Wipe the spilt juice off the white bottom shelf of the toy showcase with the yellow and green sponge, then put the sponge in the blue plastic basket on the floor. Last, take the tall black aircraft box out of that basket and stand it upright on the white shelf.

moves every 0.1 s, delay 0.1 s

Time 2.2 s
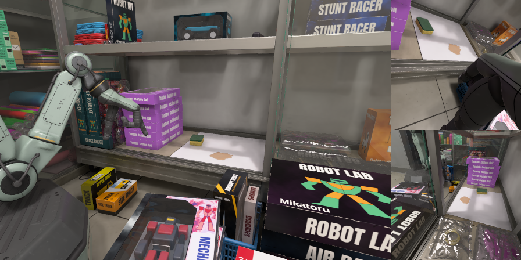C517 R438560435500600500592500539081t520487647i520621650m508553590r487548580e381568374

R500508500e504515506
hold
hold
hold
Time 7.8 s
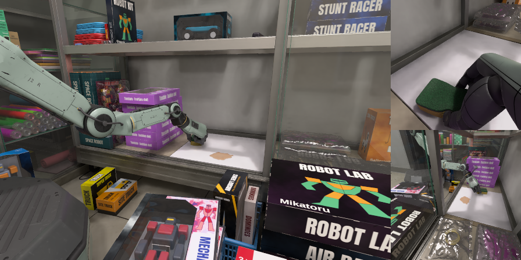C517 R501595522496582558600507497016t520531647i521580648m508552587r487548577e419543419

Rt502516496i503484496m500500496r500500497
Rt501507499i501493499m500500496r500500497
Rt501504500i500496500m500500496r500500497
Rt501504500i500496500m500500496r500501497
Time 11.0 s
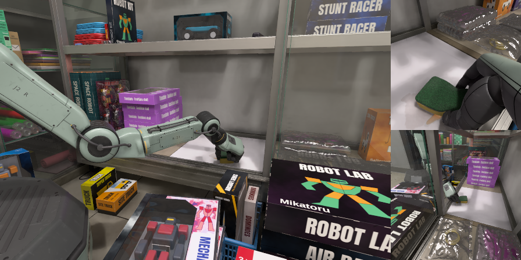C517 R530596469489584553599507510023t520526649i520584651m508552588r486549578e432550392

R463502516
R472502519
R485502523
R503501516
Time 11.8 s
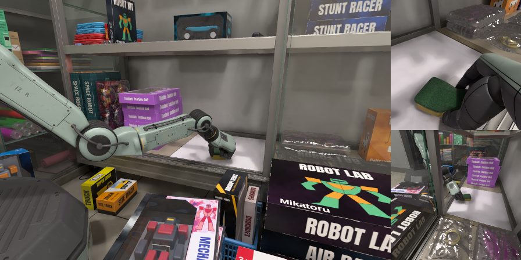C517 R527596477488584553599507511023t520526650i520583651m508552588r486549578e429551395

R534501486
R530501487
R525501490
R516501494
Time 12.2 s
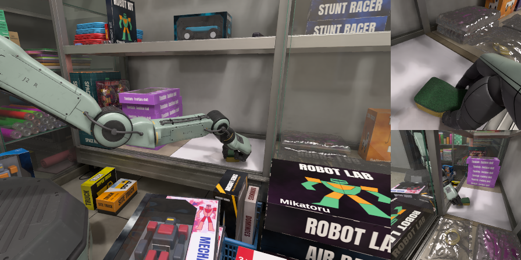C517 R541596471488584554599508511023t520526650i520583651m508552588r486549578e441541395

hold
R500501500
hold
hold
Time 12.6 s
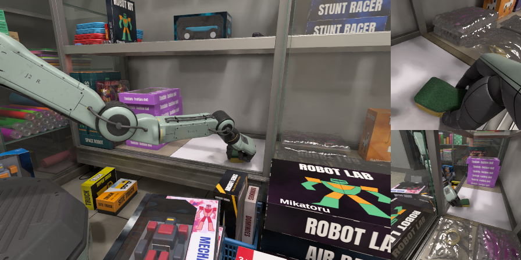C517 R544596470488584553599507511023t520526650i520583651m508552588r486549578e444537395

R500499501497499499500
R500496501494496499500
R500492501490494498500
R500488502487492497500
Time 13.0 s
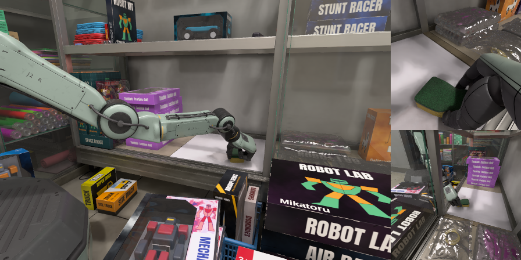C517 R544595470487587547599507514023t520526649i520584651m508552588r486549578e445536396

R499486503485491497500
R499486502485491498500
R500487502485491498500
R500487502484491497500
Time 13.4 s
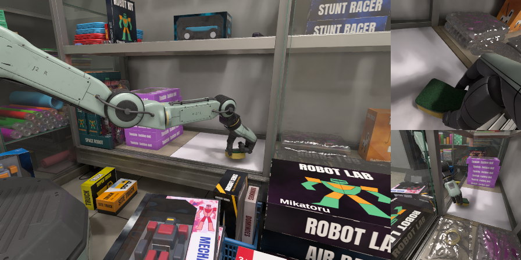C517 R544590469486596525596507526023t519526649i520584651m508552588r486549578e448529401

R499487502484491497500
R499488502485491497500
R499489502485491496500
R499491502485491496500
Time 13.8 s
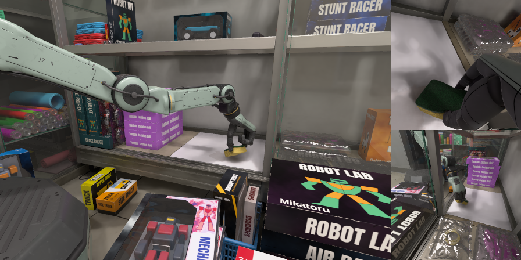C517 R544585469489599500592510537023t519526649i520584651m508552588r486549578e450520408

R499492502485491495500
R498494502485492494500
R497497502486492493500
R498498502486492492500
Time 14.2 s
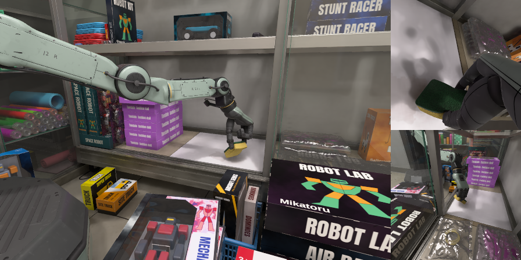C517 R543582469499597477588512546023t519526649i520584651m508552588r486549578e450513414

R498500501486492491500
R498501501487492491500
R497503501487492491500
R497502501487492490500
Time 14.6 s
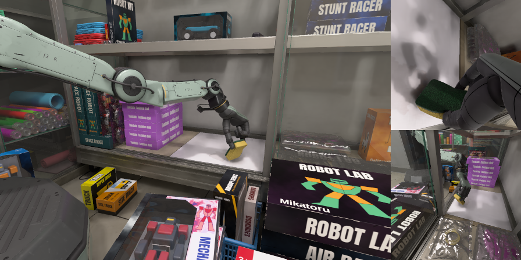C517 R543582468515590458583511554023t519526649i520584651m508552588r486549578e446515419

R497503501487492490500
R498504500486493491500
R497503500486493491500
R497503500487492490500
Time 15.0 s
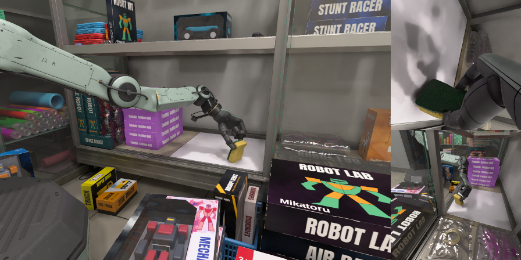C517 R543582468533576444578512562023t519526649i520584651m508552588r486549578e440520422

R497504500488492491500
R498503500489493492500
R499504500491495494500
R499509500494497496500
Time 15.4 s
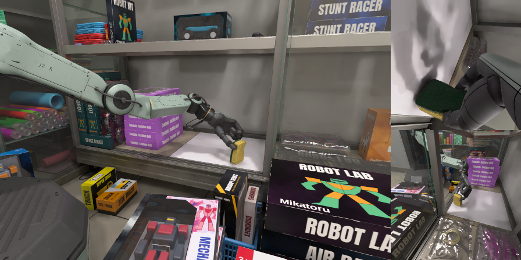C517 R543583468549560436572513568023t519526649i520584651m508552588r486549578e435526422

R499506500t500503499i500498499r500500501
R499503499t501492500i500509500m500500501
R500502499t501483499i500519499m500500502r500500502
R501501500500500500500t501484499i500518499
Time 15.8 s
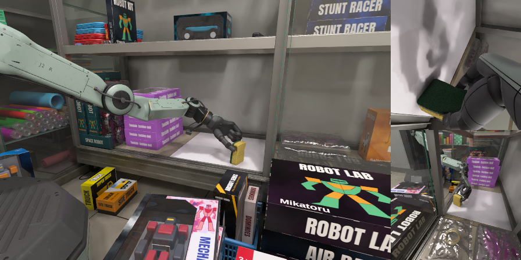C517 R542585468552556435571514569033t518520649i519591651m508552588r486549579e434526423

Rt501487499i500514499
Rt500494500i500505500
Rt500499500
Ri500499500
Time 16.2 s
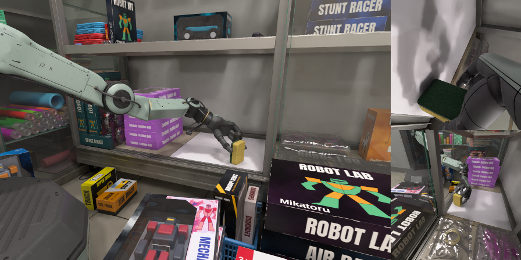C517 R543585468552556435571514569056t519505649i519607650m508552590r486549580e435525423

R500499499502500502500
R501497498506500505500
R502495498510500507500
R502494498513500509500
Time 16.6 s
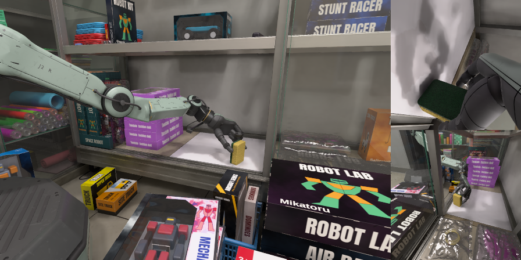C517 R543585467549562439571513570054t519506648i519606650m508552590r486549580e435528421

R502494497514500511500
R502494497515500511500
R502494497515500511500
R502494497515500512500
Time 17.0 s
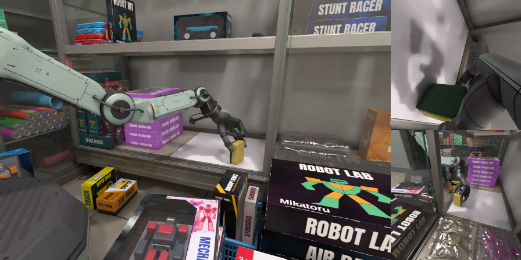C517 R543583467537581455569509572054t519506648i519606650m508552590r486549580e437531415

R503494497515500511500
R504494496515500511500
R503495496514500511500
R503495497514500511500
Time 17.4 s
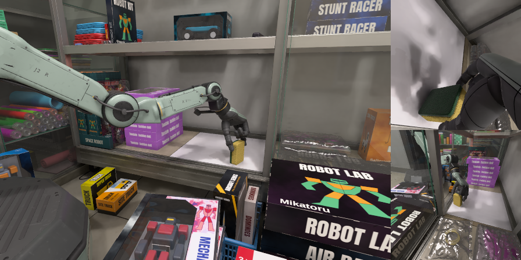C517 R544581467523594475567504574054t519506648i519606650m508552590r486549580e442531409

R502497498512500509500
R502498498509500506500
R501498498505500504500
R501499499
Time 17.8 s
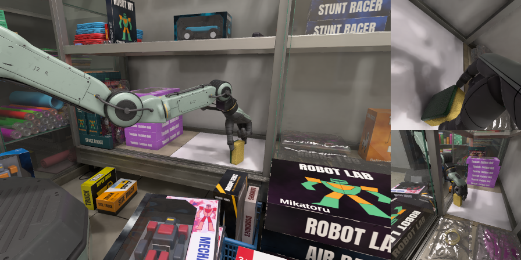C517 R544580466511599490567500574054t519506648i519606650m508552590r486549580e446530404

hold
hold
Rt500502500
Rt500505500i500496500
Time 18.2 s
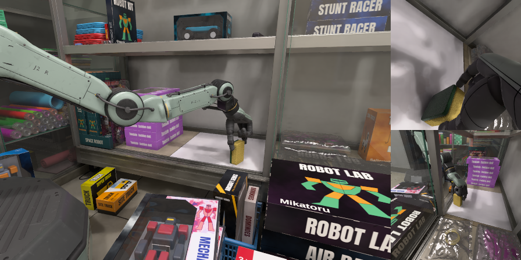C517 R544580466510599491567500574054t519506648i519606650m508552590r486549580e447529403

Rt500508500i500493500
Rt500510500i500490500
Rt500511500i500489500
Rt500501500i500498500
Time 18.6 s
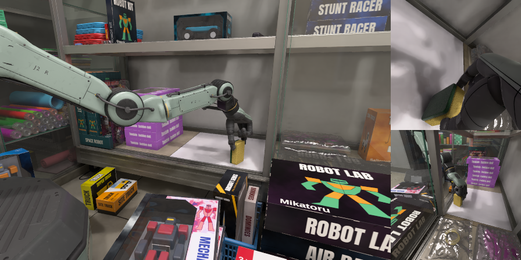C517 R544580466510599490567500574041t519515648i519597650m508552590r486549580e447529403

Rt501515498i502485498m500500498r500500498
Rt503531494i504469494m500499496r500500496
Rt504544488i506458488
R498492496t503537489i505466489m500500496r500500497
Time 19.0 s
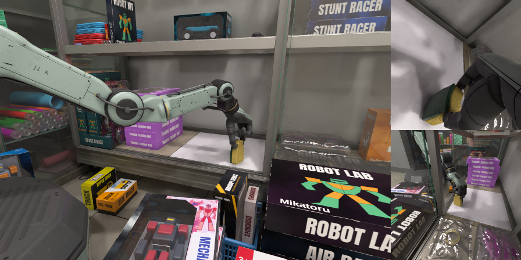C517 R544580466510599490567500574016t520531647i521581648m508552587r486549577e447529403

R496480490501502499500t502524493i503478493m500500496r500500497
R494478485504507498500t501514497i501487497m500500496r500500497
R492485481506512498500t501504500i500496500m500500496r500501497
R491491479508514498500t500500501i500500501m500500496r500501497
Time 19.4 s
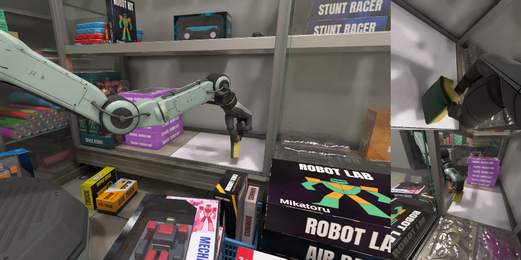C517 R542572462512599494572495569000t520544645i522569647m508552582r486549573e444534401

R490491478508515497500t500499501i500501501m500500496r500501497
R490492478508516497500t500499501i500501501m500501497r500501497
R490493479508516497500t500499501i499501501m500502499
R491493479508516498500t500499501i499501501m500501501r500500501
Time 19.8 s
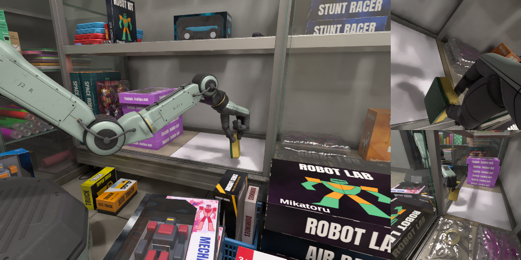C517 R538568452516599504586484549005t519539647i521573649m508552577r486551569e435547394

R491493479508516498500m500500504r500499503
R492494479507517497500i500499500m500499505r500499504
R493495478507517498500t500496500i499503500m499500511r500498508
R493496478506517499500t500492500i499507500r500499508
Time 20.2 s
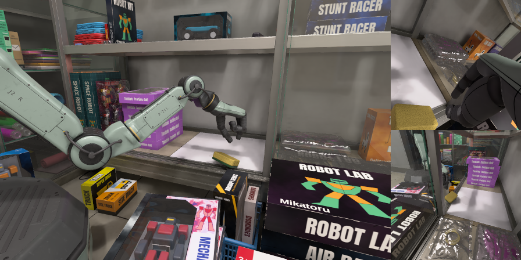C517 R534565444522597511594476524006t519539648i521574650m509552582r486550573e427555390

R495498483504512499500t500490500i499510500
Rt500489500i499510500
Rt500491500i499509500
hold
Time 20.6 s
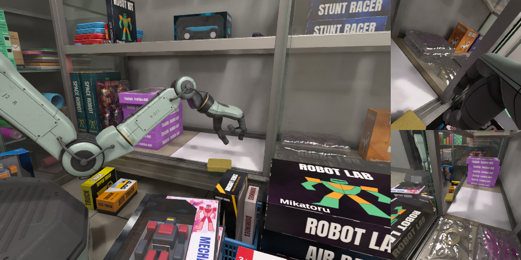C517 R533564438525596513596473510023t519527648i520585650m508553590r486549580e422558387

R500500500500500500500
R499501500500498499500
R497502502498495499500t500495500i500504500
R495504504495492498500t500492500i500507500
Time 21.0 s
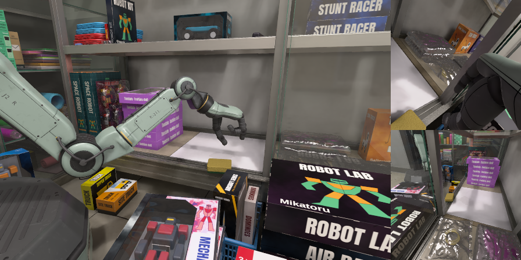C517 R532565438526596513595473512029t519523648i520590650m508553590r486549580e422558387

R493505505494489497500t500490500i500510500
R491506506493487496500t501489500i500511500
R491507506492486496500t501489500i500511500
R491507507492485497500t500488500i500511500
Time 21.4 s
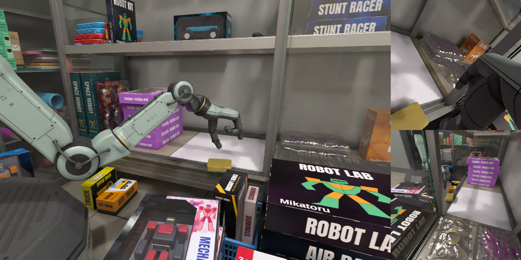C517 R529567440529595508590470531047t519511648i520602650m508553590r486549580e420560386

R491507507493485497500i500508500
R491507506493485496500
R491508506493486496500
R491507506493486497500
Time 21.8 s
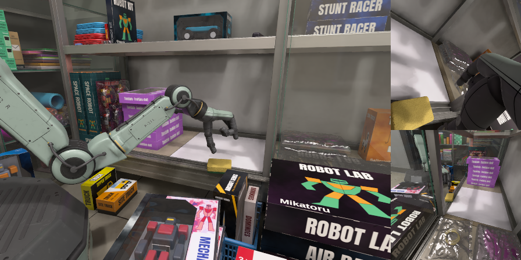C517 R525570443533594503579470554062t519501648i519611650m508553590r486549580e417562385

R491507506492485497500
R491507506492485497500
R490508507493486497500
R491507506493486496500
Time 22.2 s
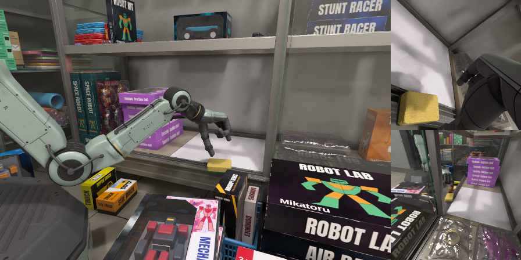C517 R521573446538593500563475574062t519501648i520611650m508553590r486549580e416563384

R491507506493486496500
R491507506493486497500
R491507506492485497500
R491507506492485497500
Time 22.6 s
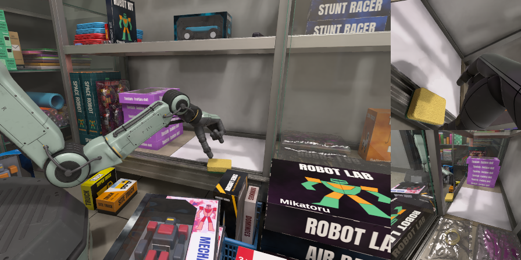C517 R517576448543590498543481588062t519501648i520611650m508553590r486549580e414564383

R491507506493487497500
R493506505494489497500
R495504503496491498500
R497502502498494499500
